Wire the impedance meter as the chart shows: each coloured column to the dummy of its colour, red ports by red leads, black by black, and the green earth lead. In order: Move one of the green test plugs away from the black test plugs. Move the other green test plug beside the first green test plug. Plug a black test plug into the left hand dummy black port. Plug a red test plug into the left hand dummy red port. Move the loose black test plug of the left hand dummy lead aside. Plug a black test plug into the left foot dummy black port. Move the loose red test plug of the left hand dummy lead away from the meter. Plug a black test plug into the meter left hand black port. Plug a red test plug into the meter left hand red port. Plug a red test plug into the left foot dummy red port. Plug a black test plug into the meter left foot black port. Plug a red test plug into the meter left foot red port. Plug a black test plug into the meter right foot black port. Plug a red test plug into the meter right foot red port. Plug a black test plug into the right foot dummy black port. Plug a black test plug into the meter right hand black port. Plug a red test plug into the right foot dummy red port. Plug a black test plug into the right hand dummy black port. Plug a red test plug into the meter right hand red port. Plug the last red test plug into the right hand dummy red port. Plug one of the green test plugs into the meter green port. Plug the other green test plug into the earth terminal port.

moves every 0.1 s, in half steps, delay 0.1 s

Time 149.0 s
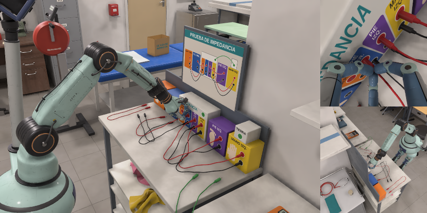C527 R530679570560577520439561450003t500491630i509503633m491503633e441578510

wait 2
Rt500499501i495500496m505499496
Rt500496502i501503498m499503498
Rt500494502i504505499m495505499
Rt500493503i505505500
Rm495504501
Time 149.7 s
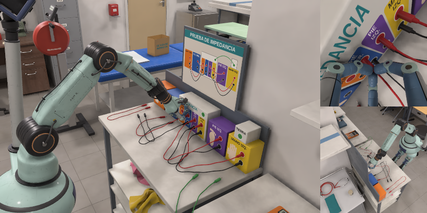C527 R530679570560577520439561450009t500486632i510506632m489506632e441578510

R498500500t500498501m498502501
Rm499501500
R498498500
R486488493t500501500
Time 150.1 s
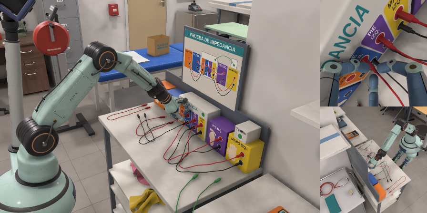C527 R530679570560577520439561450017t500483633i514508633m486508633e441577510

R471478489
R461472484
R463474484
R478484491
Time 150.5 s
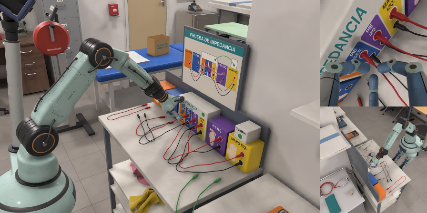C527 R524674567561577521439562450016t500484633i514508633m486508632e436571506

R492496498
hold
hold
R479516525506504506500t500505500i496497500m504497500
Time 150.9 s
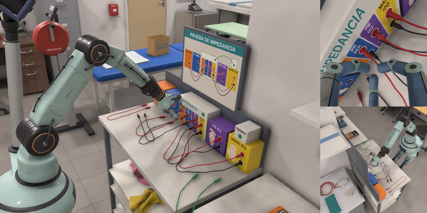C527 R522672567560577520439561450016t500484633i514508633m486508632e435570506

R457534550511510515500
R449550562511514519500
R449560562509512520500t500502498i496498497m503498498
R453562556507512518500t500500499i499500500m501500500
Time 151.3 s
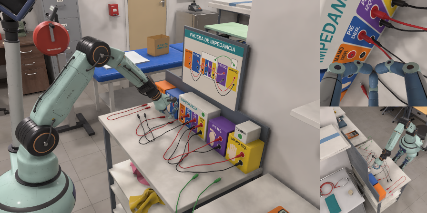C527 R513681577554582521429557459007t500489633i510506633m490506633e435575513

R460558546505510516500
R475538527503506510500t500499501
R490514509t500500501
hold
